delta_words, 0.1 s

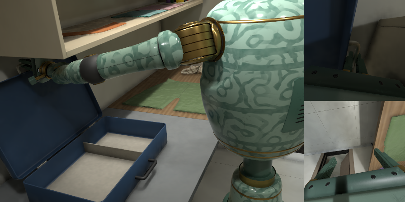R 496 565 1397, 14 91 39, -94 0 34, 110. L -558 288 1180, -89 -15 43, 14 -99 -7, 10. Base. Camera 748, -3 39 92, 100 9 0

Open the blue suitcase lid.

R left 1 away 1 tipaway 0 L right 2 down 1 tipaway 1 close 3 B500500500
